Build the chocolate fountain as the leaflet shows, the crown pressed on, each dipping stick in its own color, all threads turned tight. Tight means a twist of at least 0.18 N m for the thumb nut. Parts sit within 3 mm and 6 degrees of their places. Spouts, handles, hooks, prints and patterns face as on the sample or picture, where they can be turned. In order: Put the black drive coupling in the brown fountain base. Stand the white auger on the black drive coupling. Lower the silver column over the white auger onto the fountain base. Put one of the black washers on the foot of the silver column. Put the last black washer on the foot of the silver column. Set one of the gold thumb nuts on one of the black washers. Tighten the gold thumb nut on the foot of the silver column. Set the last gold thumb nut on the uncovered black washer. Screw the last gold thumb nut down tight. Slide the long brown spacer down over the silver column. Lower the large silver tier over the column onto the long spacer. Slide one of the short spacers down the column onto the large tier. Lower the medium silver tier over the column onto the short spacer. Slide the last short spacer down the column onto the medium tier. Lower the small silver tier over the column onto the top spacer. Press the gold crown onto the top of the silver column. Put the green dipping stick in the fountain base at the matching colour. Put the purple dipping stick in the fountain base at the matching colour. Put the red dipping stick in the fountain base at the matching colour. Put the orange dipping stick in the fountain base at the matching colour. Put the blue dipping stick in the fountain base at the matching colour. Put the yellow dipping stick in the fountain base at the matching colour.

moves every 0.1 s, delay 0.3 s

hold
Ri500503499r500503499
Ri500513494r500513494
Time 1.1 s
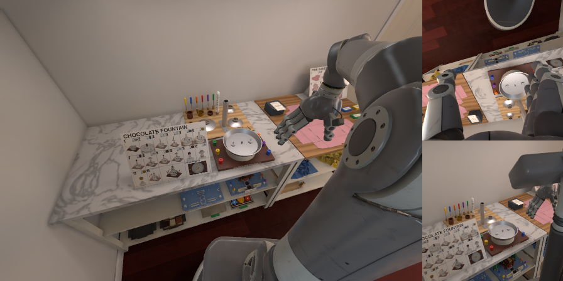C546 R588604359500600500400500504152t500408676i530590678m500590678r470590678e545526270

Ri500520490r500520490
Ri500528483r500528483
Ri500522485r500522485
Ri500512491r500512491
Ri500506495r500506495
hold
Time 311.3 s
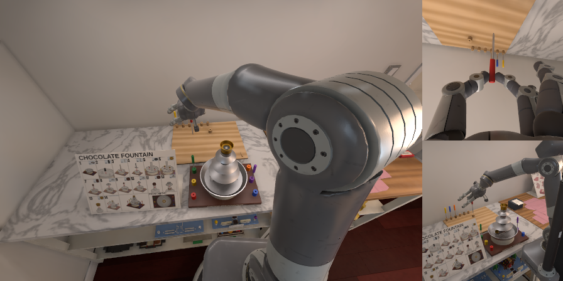C546 R474614403486575565402500478009t500482675i530594676m500514678r470595677e531527279

R501502443501509499500
R502505443501508500500
R502508443501508500500
R501513444500506500500
R501517447500505499500
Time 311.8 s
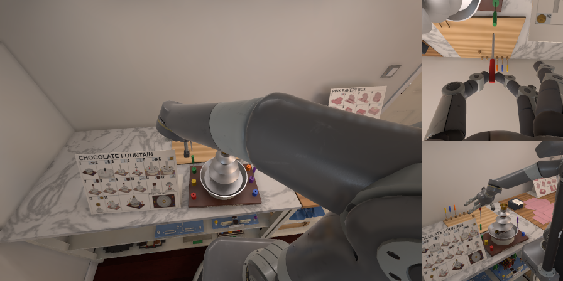C546 R476613372498573568400501496009t500482675i530594676m500514678r470595677e538525256

R501519456
R501519467499502500500
R500518480
R500517489
R499514495
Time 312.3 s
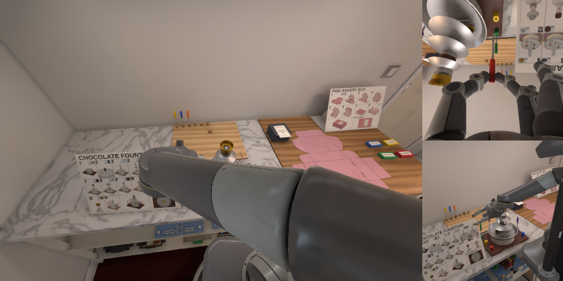C546 R477620343505572570400501506009t500482675i530594676m500514678r470595677e545526242

R499511498
R500507500
R500504501
hold
hold
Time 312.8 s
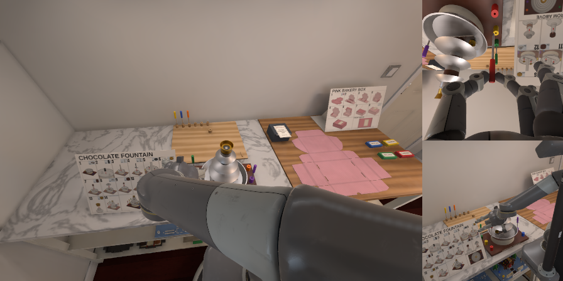C546 R477629336505572569400500507009t500482675i530594676m500514678r470595677e543526243

hold
R500502499
R500508500e501508503
R500517500e501517503
R500523500e499521502
R501524500e498520503
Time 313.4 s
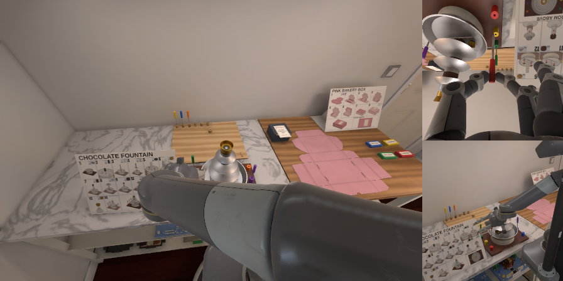C546 R477630336505572569400500507009t500482675i530594676m500514678r470595677e543526244

R500521500e499519501
R500518500e500519500
R500517500e500519499
R500513500e502520496
Re503513496
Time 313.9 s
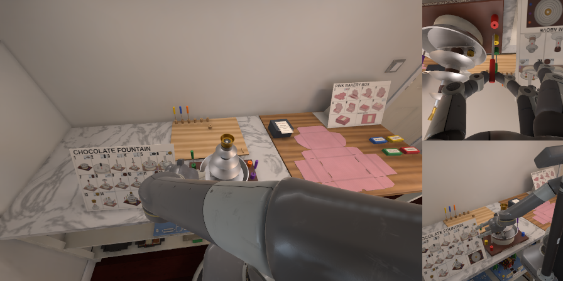C546 R477632336506572569400501507009t500482675i530594676m500514678r470595677e542526245

hold
hold
hold
hold
R501501499
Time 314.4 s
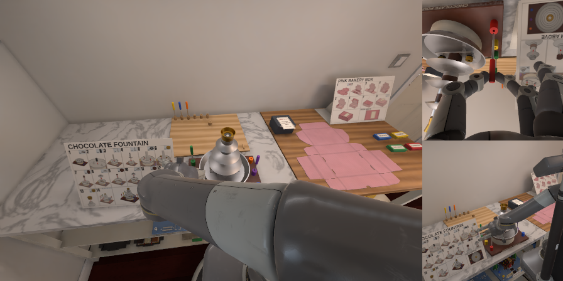C546 R477629336505572569400500507009t500482675i530594676m500514678r470595677e543526244

R501502499501501499500
hold
R500500500500500500500
hold
hold
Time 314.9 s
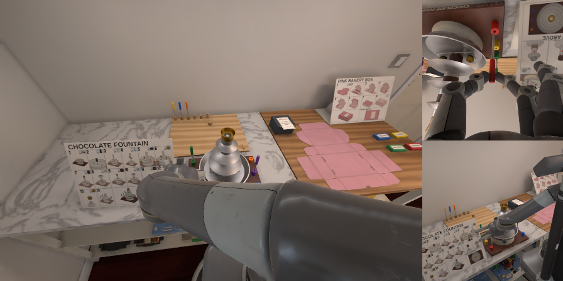C546 R477630336507572569400501508009t500482675i530594676m500514678r470595677e543526244

hold
R500501501500498501500
R500501501500497502500
R500502501
R500503501
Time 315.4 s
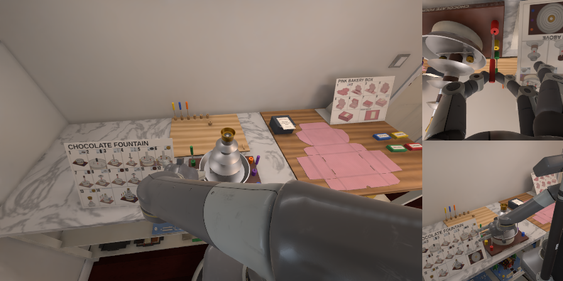C546 R477630336506572569400501508009t500482675i530594676m500514678r470595677e543526244

R500504500
R500505499
R500506500
R500505500
R500503500
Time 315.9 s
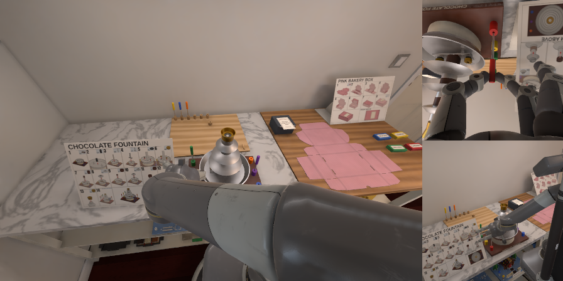C546 R477632336503572569400499506009t500482675i530594676m500514678r470595677e543526244

hold
hold
hold
R500503500
R500506500
R500510500
